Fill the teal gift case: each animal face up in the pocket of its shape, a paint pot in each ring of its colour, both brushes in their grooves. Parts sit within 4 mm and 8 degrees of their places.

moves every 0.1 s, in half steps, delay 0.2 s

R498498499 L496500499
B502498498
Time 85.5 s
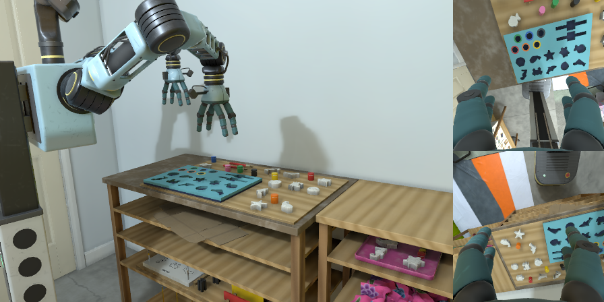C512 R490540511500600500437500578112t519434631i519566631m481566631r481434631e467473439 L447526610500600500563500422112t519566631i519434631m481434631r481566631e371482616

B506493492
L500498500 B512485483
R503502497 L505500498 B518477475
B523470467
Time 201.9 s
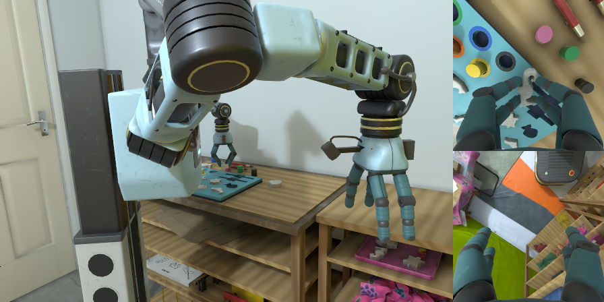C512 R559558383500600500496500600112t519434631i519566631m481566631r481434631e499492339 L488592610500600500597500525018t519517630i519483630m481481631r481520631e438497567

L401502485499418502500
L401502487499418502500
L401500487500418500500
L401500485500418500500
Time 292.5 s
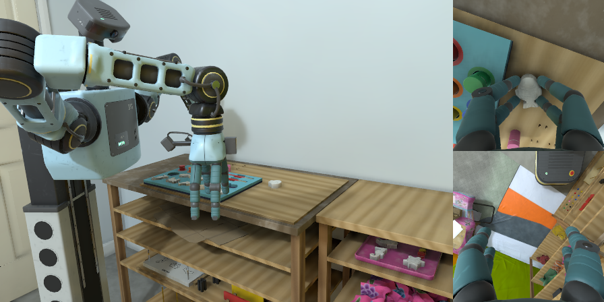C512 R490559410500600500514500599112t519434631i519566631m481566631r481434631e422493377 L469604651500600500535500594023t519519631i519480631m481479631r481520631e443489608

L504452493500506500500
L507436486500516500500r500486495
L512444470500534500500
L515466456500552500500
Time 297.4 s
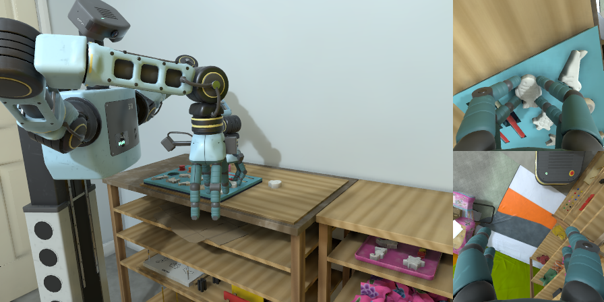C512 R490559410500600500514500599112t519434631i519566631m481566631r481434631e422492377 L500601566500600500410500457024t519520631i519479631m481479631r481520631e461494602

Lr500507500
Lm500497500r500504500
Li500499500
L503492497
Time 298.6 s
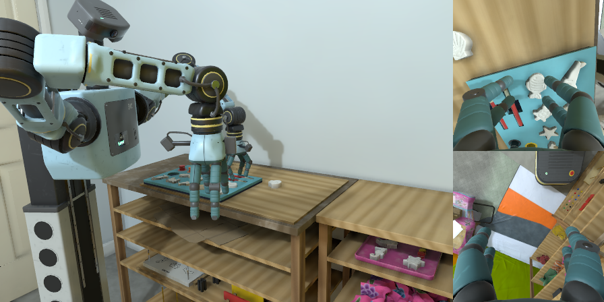C512 R489559410500600500514500599112t519434631i519566631m481566631r481434631e422492377 L508592567500600500426500432047t519532631i519469631m481469631r481531631e462492600

L580502508501418498500
L579502510501418498500e527518484
L577502510501418498500e529524484
L577504510501418498500
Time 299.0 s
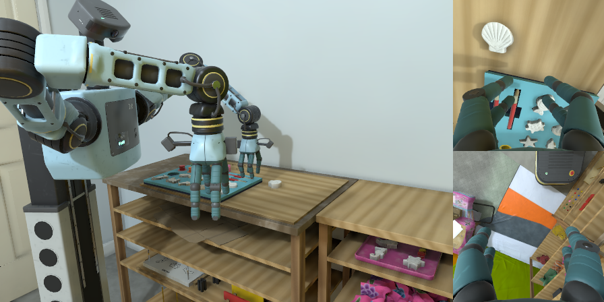C512 R490559410500600500514500599112t519434631i519566631m481566631r481434631e422492377 L522592569499600500470500405047t519532631i519469631m481469631r481531631e469494594

L577508510501420498500e529530483
L571514509501428498500e527538488
L559520507501440498500
L540520505501460498500
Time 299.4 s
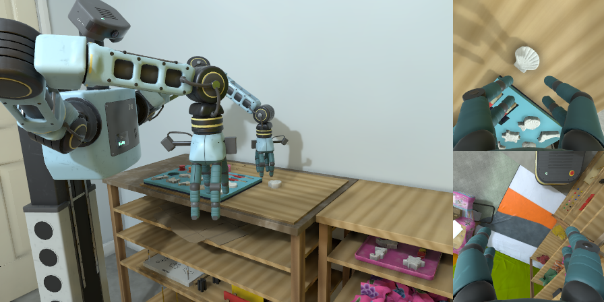C512 R490559410500600500514500599112t519434631i519566631m481566631r481434631e422492377 L537593572499600500527500404047t519532631i519469631m481469631r481531631e476499588

L523514501501478498500
L511508499500490500500
hold
L503504499
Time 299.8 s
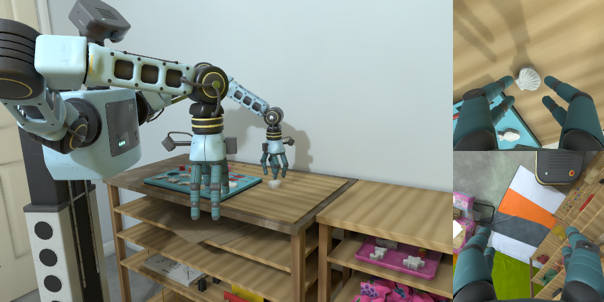C512 R490559410500600500514500599112t519434631i519566631m481566631r481434631e422493377 L543596572500600499545500411047t519532631i519469631m481469631r481531631e480503586

hold
hold
hold
hold
L503502499
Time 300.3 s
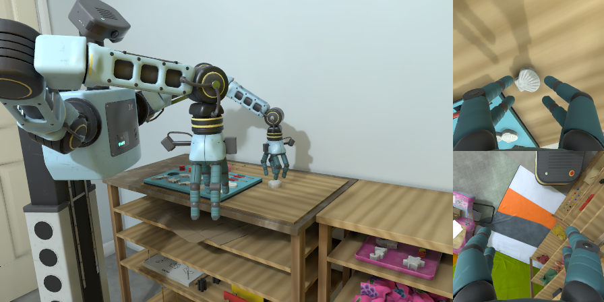C512 R490559410500600500514500599112t519434631i519566631m481566631r481434631e422493377 L543596573499600499545500411047t519532631i519469631m481469631r481531631e480503586

L502502501
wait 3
L503512497
L503524497
L503534497
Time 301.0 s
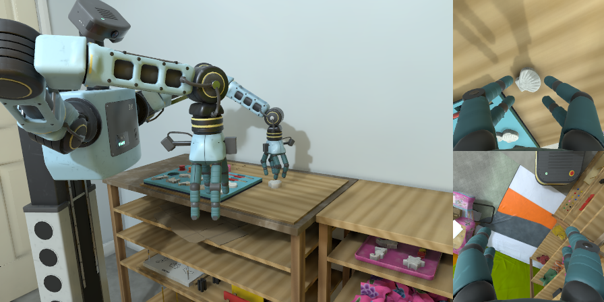C512 R490559410500600500514500599112t519434631i519566631m481566631r481434631e422493377 L543597573499600499545500411047t519532631i519469631m481469631r481531631e480503586

L503536499
L501530498
L501522498t500495500i500506500m500506500r500494500
L503514499t500499500i500502500m500502500r500498500
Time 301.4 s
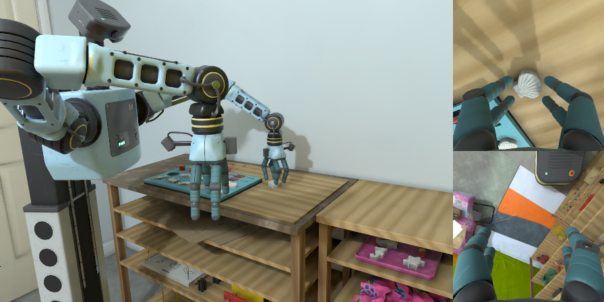C512 R490559410500600500514500599112t519434631i519566631m481566631r481434631e422493377 L543602573499600499545500411047t519531631i519469631m481469631r481531631e481506585

L503510499t500495500i500508499m500508499r500492499
Lt500496500i500505500m500505500r500495500
hold
Lt500496500i500504500m500500501r500501500
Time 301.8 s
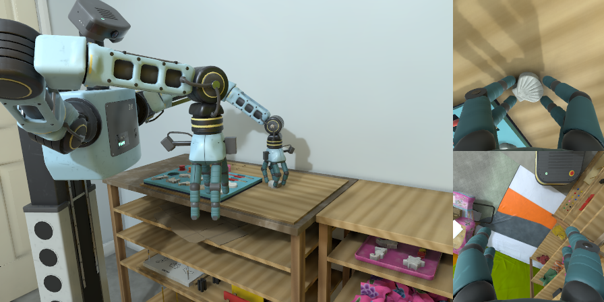C512 R490559410500600500514500599112t519434631i519566631m481566631r481434631e422493377 L543604573499600499545500411035t519526631i519475631m481475631r481526631e482507585

Lt500496500i500499500m500499500r500501500
Lt499500500i500502500m500502500r500498500
Lt500496499i500508498m500508498r500491498
R503494499e499482504 L503492499t500494498i500514497m500513497r500487497e494488513
R503480499e499470504 L503480499t500493498e494476513
R503470497e499460504 L503470497i500511497e494466513
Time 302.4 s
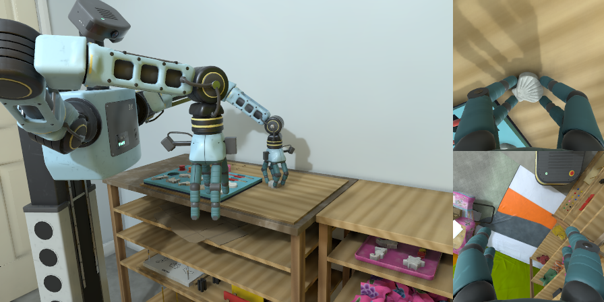C512 R490559410500600500514500599112t519434631i519566631m481566631r481434631e422492377 L543604573499600500545500411032t519524631i519476631m481476631r481525631e482507585

R501476496e499464504 L501474496m500510497e494470513
R501488496
hold
L503502499
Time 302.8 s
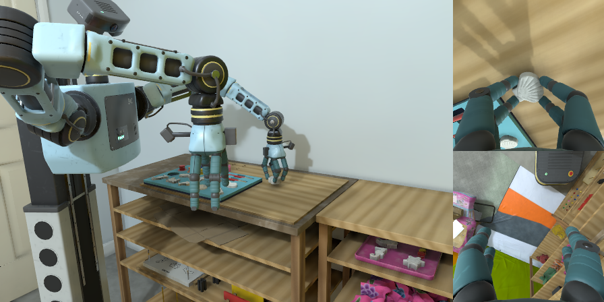C512 R489553410500600500514500599112t519434631i519566631m481566631r481434631e422487377 L542598573500600499545500411031t519524630i519477631m481477631r481525631e482502585

hold
hold
L500494500
L497484501500498500500
L479472512502490501500
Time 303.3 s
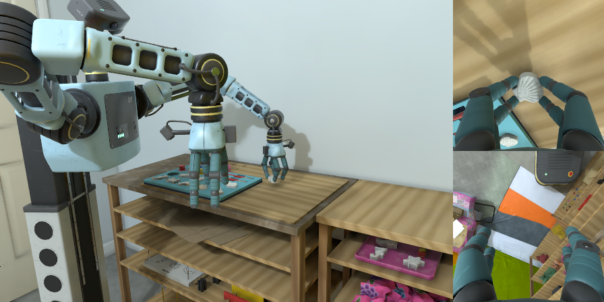C512 R490553410500600500514500599112t519434631i519566631m481566631r481434631e422487377 L542598573499600499545500411031t519524630i519477631m481477631r481525631e481502585

L456466525502480501500
L422472543500466500500
L396486557500454500500t500492498i500513496m500512496r500486496
L377498562499446502500t500491497i500515495m500514495r500484495
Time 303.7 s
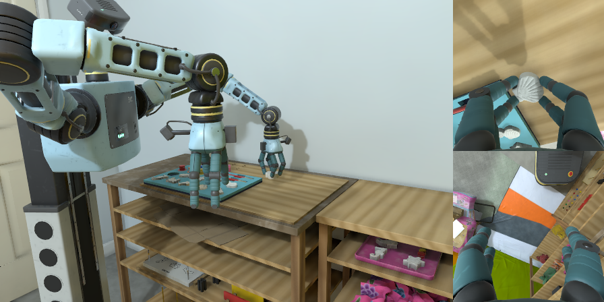C512 R490553410500600500514500599112t519434631i519566631m481566631r481434631e422487377 L535592578500600500555500417031t519524630i519477631m481477631r481525631e475494591

L371504562499444502500m500515495r500483495
L367504560499442502500i500515495e397458554
L368504558501442503500e402452534
L367504556501442504500e408448515
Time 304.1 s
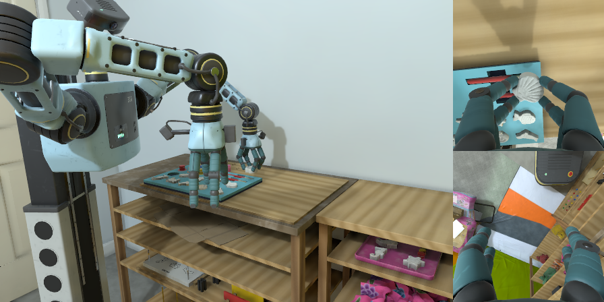C512 R489553410500600500514500599112t519434631i519566631m481566631r481434631e422487377 L515591588501600500577499437030t519523630i519477631m481477631r481524631e457486602

L365504555501442504500e413446502
L363502555501442504500
L363502555501442503500e411458495
L362502552501442503500e412466493
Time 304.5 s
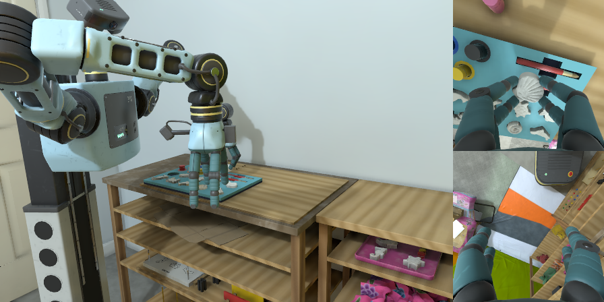C512 R490553410500600500514500599112t519434631i519566631m481566631r481434631e422487377 L486592600501600499596499473030t519523630i519477631m481477631r481524631e442475602

L362502550501442503500e417472489
L361502548501440503500e423474484
L362502544501442503500e424482487
L373506539501446503500e430492493
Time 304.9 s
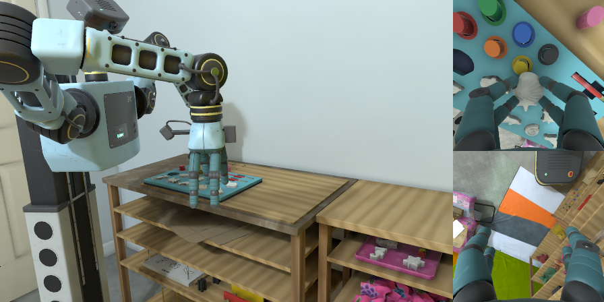C512 R489553410500600500514500599112t519434631i519566631m481566631r481434631e422487377 L461592609501600499600499510030t519523630i519477631m481477631r481524631e428469599

L387510533502454505500e425506504
L419522521502468505500e448518516
L452530511501480503500
L479530506501490503500
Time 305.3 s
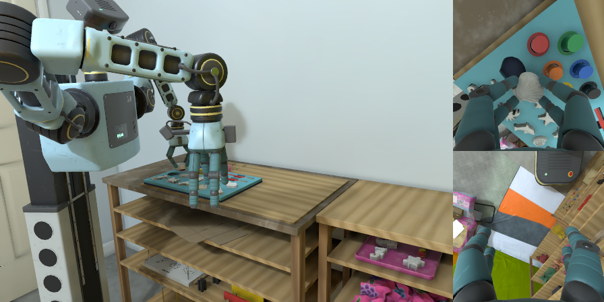C512 R489553410500600500514500599112t519434631i519566631m481566631r481434631e423487377 L440594615501600499592499538030t519523630i519477631m481477631r481524631e417467598

L496522501
Lt499495499i500510497m500509498r500489497
hold
hold
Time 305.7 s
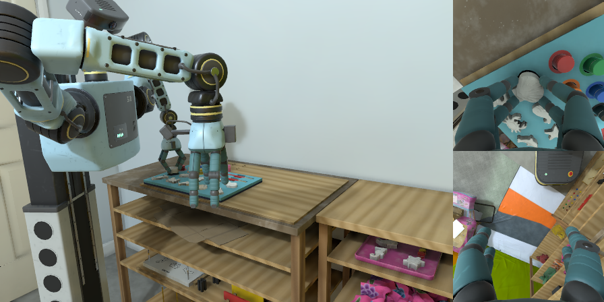C512 R490553410500600500514500599112t519434631i519566631m481566631r481434631e423487377 L437598616500600499591500542030t519523630i519477631m481477631r481524631e419470600

L501504496m500510497
L501508496
L503512497
L503516497t500496499i500508498m500508498r500491498
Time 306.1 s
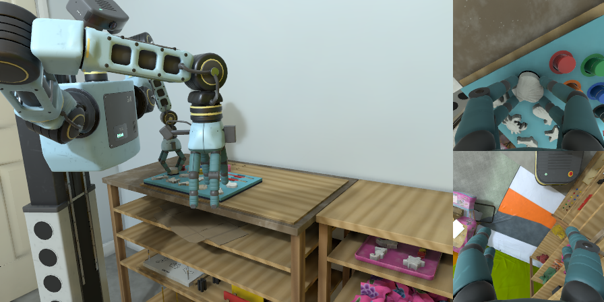C512 R489553410500600500514500599112t519434631i519566631m481566631r481434631e422487377 L437598616500600499591500542031t518524630i519477631m481477631r481524631e420470601

L504516495t500499500i500503500m500503500r500497500
L504514495t500501500i500499500m500499500r500501500
L502510494t500503500i500497500m500497500r500503500
Lt500505500i500495500m500495500r500505500
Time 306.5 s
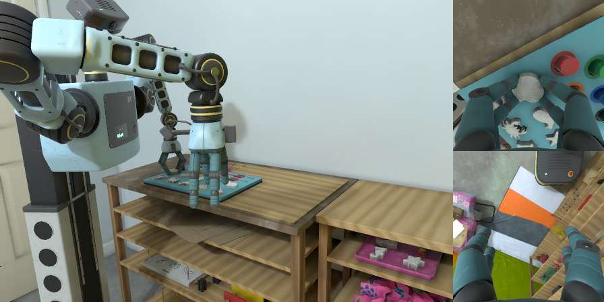C512 R490553410500600500514500599112t519434631i519566631m481566631r481434631e422487377 L437600616500600499591500542032t519524630i519476631m481476631r481525631e423471602

hold
Lt500502500
hold
hold
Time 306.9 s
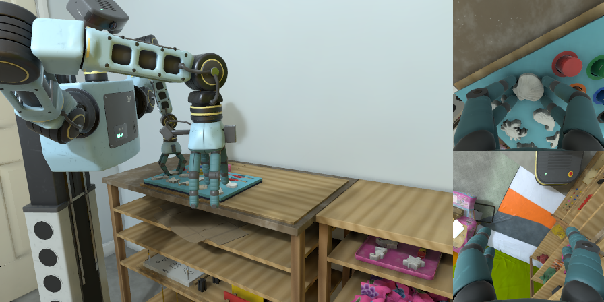C512 R489553410500600500514500599112t519434631i519566631m481566631r481434631e422487377 L436601616500600499591500542041t519529630i519472631m481472631r481529631e424471602

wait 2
L504502495
hold
Li500499500m500498500
Lt500501500i500498500
hold
Lt500501501
L504500495
L504494495
L504484495t500512500i500488500m500488500r500512500
L503474497t500515500i500484500m500485500r500516500
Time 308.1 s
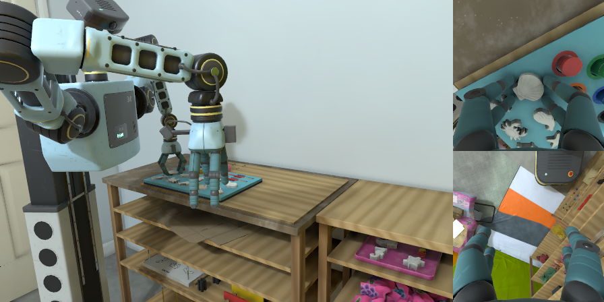C512 R490553410500600500514500599112t519434631i519566631m481566631r481434631e422487377 L437600616500600499591500542044t519530631i519470631m481470631r481530631e423471602

L503476497i500486500r500514500
L503486497
L503496497
L503500497t500501500
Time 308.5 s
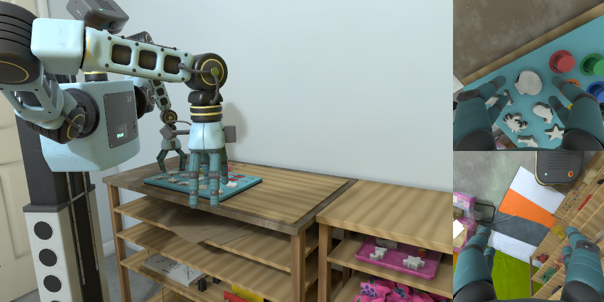C512 R489553410500600500514500599112t519434631i519566631m481566631r481434631e422487377 L437596616500600500591500542073t519544631i519456631m481456631r481544631e418469599

Lm500499500
hold
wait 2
R503500499 L503498497
R503488499e497480503 L503486497e487494508
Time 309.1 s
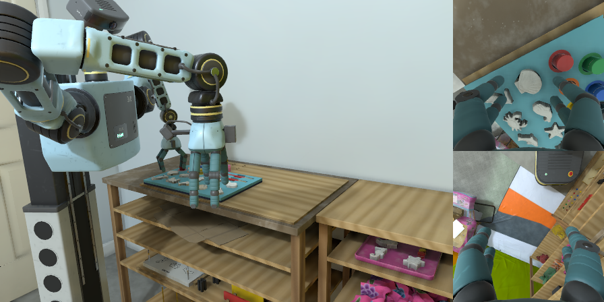C512 R489553410500600500514500599112t519434631i519566631m481566631r481434631e422487377 L437596616500600499591500542074t519545631i519455631m481455631r481545631e418468599

R503472497e497462503 L503470497e489478509
R503456497e497448503 L504454495e483462507
R503444497e494442504 L504444495e472456501
R503446497e495444502 L503446497e472458503
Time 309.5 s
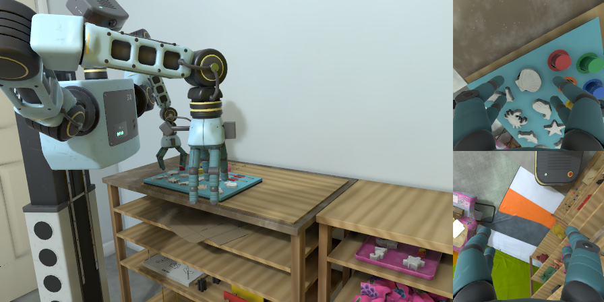C512 R490548410500600500514500599112t519434631i519566631m481566631r481434631e422482377 L437591616500600500591500542074t519545631i519455631m481455631r481545631e418463598

R503452497e497446503 L503452497e478462507
R503458497e497446503 L503456497e483464511
R505458498e497446503 L503456497e486464510
R505458498e497446503 L503456497e484464509
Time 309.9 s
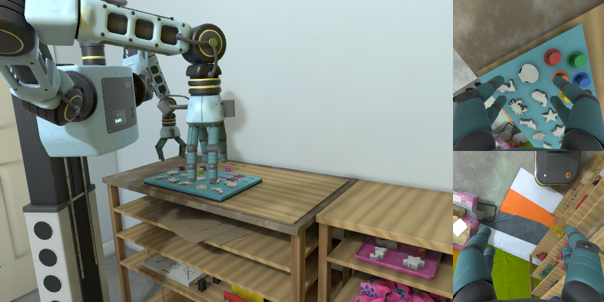C512 R489539410500600500514500599112t519434631i519566631m481566631r481434631e422473377 L436582616500600500591500542074t519545631i519455631m481455631r481545631e416454597

R503458499e497448503 L503456497e484464509
R503464499e497450501 L504464495e490468516
R503480497e497460501 L504478495e495480520
R503494497 Le492496516
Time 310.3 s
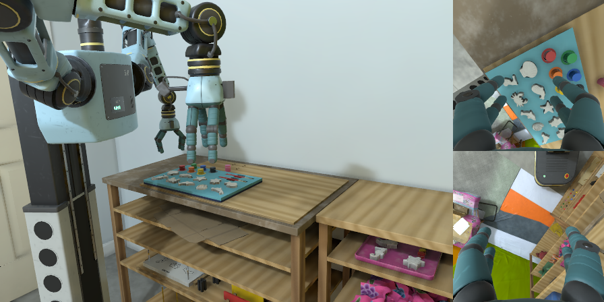C512 R490530410500600500514500599112t519434631i519566631m481566631r481434631e422465377 L436573616500600499591500542074t519545631i519455631m481455631r481545631e417445598

hold
hold
hold
hold
